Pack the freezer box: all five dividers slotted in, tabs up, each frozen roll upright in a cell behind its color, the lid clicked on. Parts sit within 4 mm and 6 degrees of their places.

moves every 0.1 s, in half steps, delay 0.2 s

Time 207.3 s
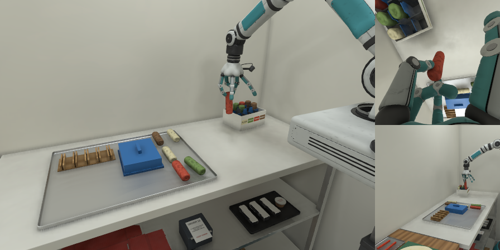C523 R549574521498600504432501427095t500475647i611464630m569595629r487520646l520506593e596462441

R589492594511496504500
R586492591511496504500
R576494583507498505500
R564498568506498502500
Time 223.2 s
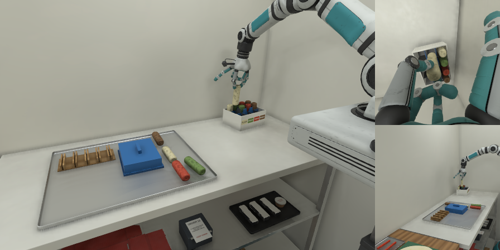C523 R564571553491599512555495584095t500474646i611464630m569595629r487519647l520506593e601475455

hold
hold
R503500499501492498500
R502502501499484497500
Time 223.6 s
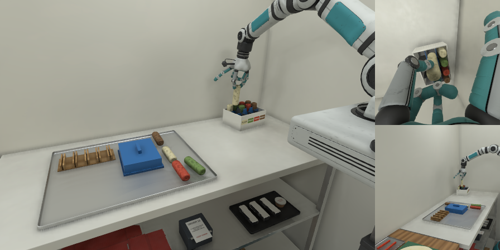C523 R564572553491599512555495584095t500474646i611464630m569595629r487519647l520506593e601475455

R502510501498478495500
R502520501498476493500
R503532499500480496500
R503540499501488498500
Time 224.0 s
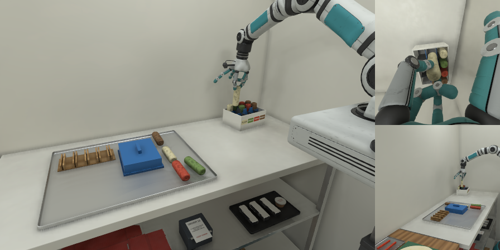C523 R564574553493599509543495590095t500474646i611464630m569595629r487519647l520506593e600477456

R503548499
R503552499
R503556499500500500500
R503554499
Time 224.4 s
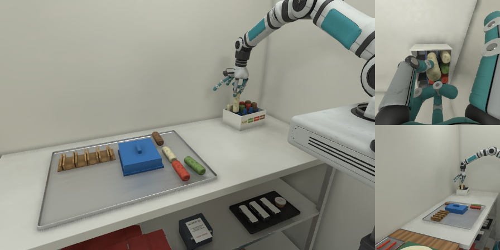C523 R564584553494599509536494593095t500474646i611464630m569595629r487519647l520506593e599481458

R503544499
R503530497
R503518497
R501508498
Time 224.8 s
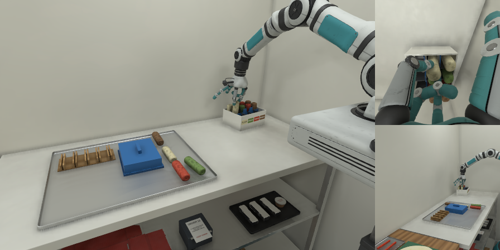C523 R564595553494599509536494593095t500474646i611464630m569595629r487519647l520506593e598487461

R501502498
hold
hold
hold
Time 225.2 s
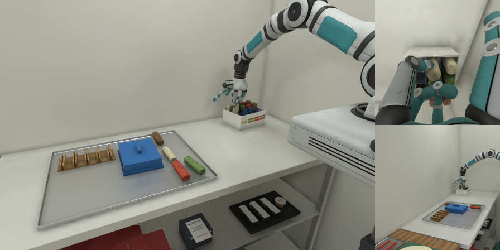C523 R564597553494599509536494593095t500474646i611464630m569595629r487519647l520506593e598488462

Rt500489499r496505499
hold
Rt500490498
Rt500498501r496506501
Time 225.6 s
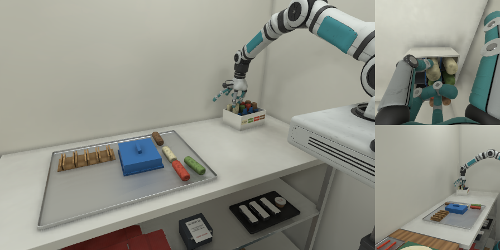C523 R564597553494599509536494593099t500469645i611464630m569595629r486520646l520506593e598488462

Rt500502502r497504501
Rt500504502
Rr499500500
hold
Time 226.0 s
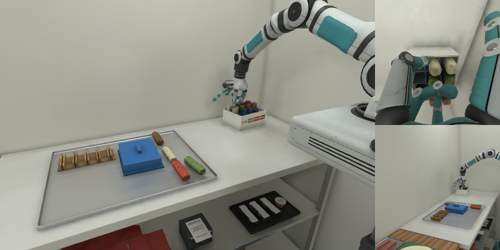C523 R564597553494599509536494593107t500465646i611464630m569595629r481526647l520506593e598488462

hold
hold
hold
hold
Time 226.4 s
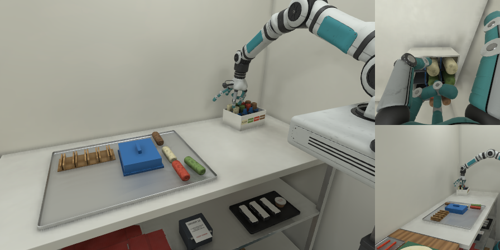C523 R564597553494599509536494593106t500467647i611464630m569595629r481526647l520506593e598488462

hold
hold
hold
R503490499
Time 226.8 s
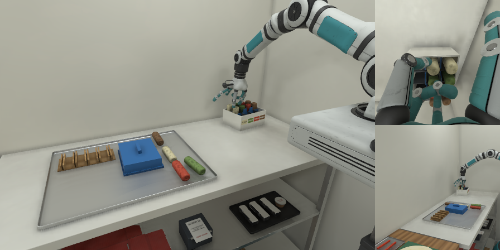C523 R564597553494599509536494593106t500467647i611464630m569595629r481526647l520506593e598488462

R501482498
R491474490499502502500
R475472480500506504500
R451480465501514509500
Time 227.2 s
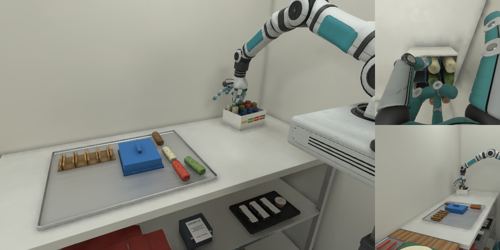C523 R563595553493599509536494593106t500467647i611464630m569595629r481526647l520506593e598487461

R429494450502520511500
R413504440503522514500
R407508434503524516500
R403508433503524516500
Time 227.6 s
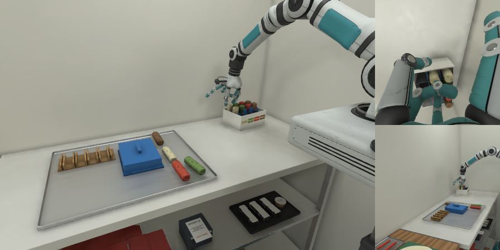C523 R550592545488599511547496588106t500467647i611464630m569595629r481526647l520506593e595481457

R403508433505524515500
R403510433505524515500
R405510433505524515500
R405510433507524515500
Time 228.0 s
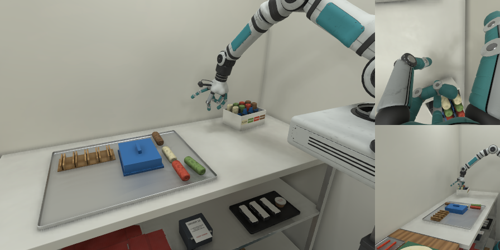C523 R528595530480596518563499578106t500467647i611464630m569595629r481526647l520506593e586476449

R404508431509524516500
R406508431508524514500
R409508435508524514500
R413510440509522512500
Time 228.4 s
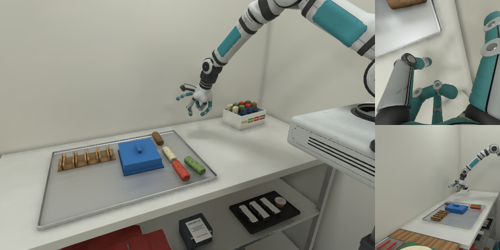C523 R506597516474592528576503564106t500467647i611464630m569595629r481526647l520506593e577475441

R421510443509520512500
R426514447507518511500
R429526450505516508500
R439542458504512506500
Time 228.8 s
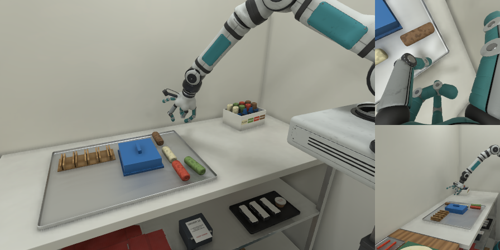C523 R486600503471588538585506552106t500467647i611464630m569595629r481526647l520506593e567477433

R452552468503506503500
R468548478
R480536486
R488520491
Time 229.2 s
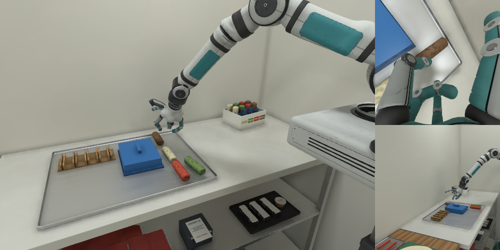C523 R473610495472586542589507546106t500467647i611464630m569595629r481526647l520506593e557487429

hold
hold
hold
R504498500
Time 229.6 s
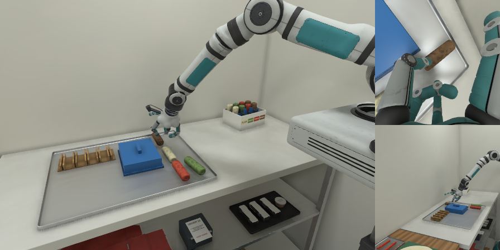C523 R470614494472586542589507546106t500467647i611464630m569595629r481526647l520506593e554492428

Rt500485500r504495501
hold
Rt500487500r504495501
Rr504495501
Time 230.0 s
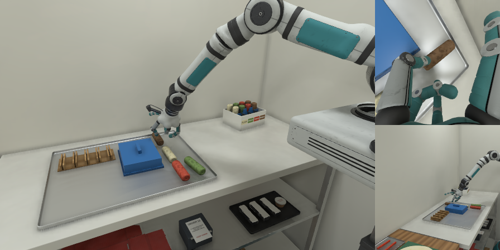C523 R470614494471586542589507546107t500464647i611464630m569595629r481525647l520506593e554492428

Rr504494500
Rr505493499
Rr504494498
hold
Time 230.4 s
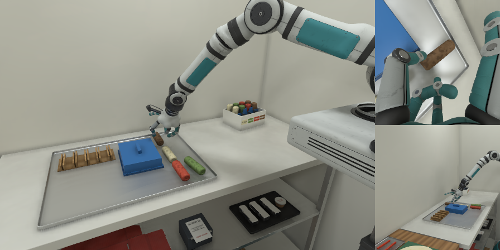C523 R470614494471586542589507546110t500451647i611464630m569595629r487518648l520506593e554492428

hold
hold
R501502498
R501510498502502501500
R501520498
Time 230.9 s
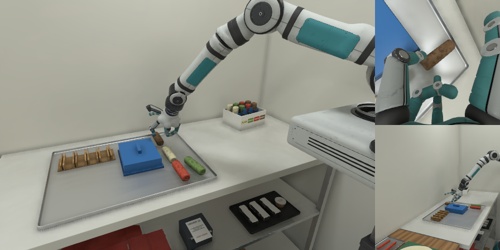C523 R470614494471586542589507546106t500451647i611464630m569595629r490513647l520506593e554492428

R501526498
R501530498
R499528497
R501522498
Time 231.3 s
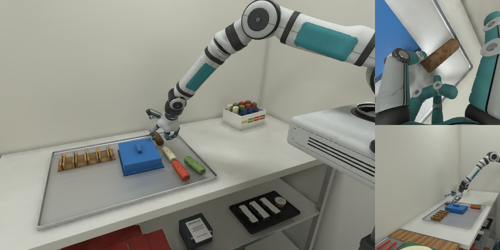C523 R470619494472586543589507545106t500451647i611464630m569595629r490513647l520506593e553495429

R501512498
hold
R503500499
hold
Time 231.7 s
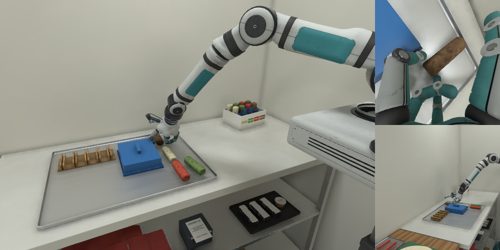C523 R469624493472586543589507545106t500451647i611464630m569595629r490513647l520506593e551499429

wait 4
R504496500
hold
hold
hold
Rt500508500r502498500
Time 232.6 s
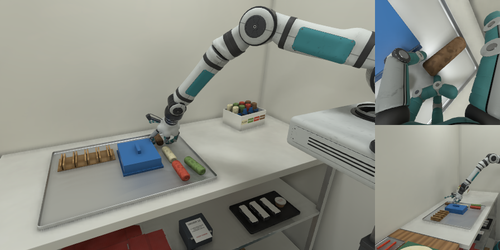C523 R470624494472586543589507545106t500451647i611464630m569595629r490513647l520506593e551500429

hold
Rr502498500
Rr502497500
Rr502497499
Rr503496499
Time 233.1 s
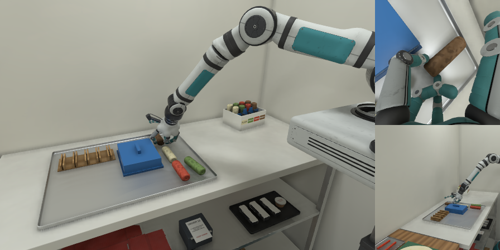C523 R470624494472586543589507545099t500458647i611464630m569595629r492511647l520506593e551500429

Rr503496498
Rr503496498
Rt500501500r504495497
Rr503495497
Rt500503499
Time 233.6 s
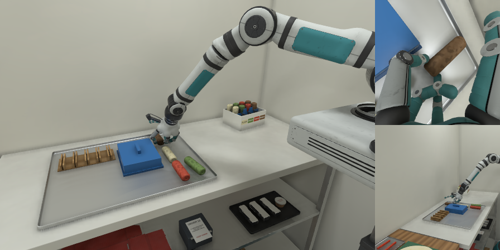C523 R470624494472586543589507545096t500458647i611464630m569595629r495508646l520506593e551500429

Rt500504499
Rt500505498
Rt500506498
hold
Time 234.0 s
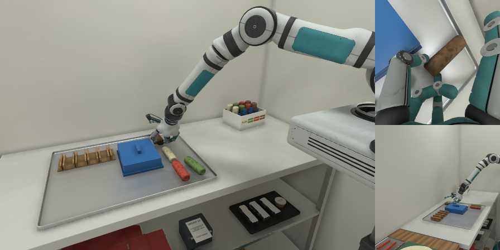C523 R470624494472586543589507545095t500458647i611464630m569595629r496506645l520506593e551500429

hold
R502486501500502500500
R500472504501502498500
R498458506501504496500
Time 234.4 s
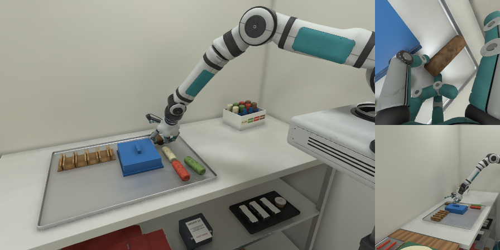C523 R470624494472586543589507545095t500460646i611464630m569595629r496507645l520506593e551500429

R497450508502504494500
R497454508502502494500
R499468504501502496500
R499482502
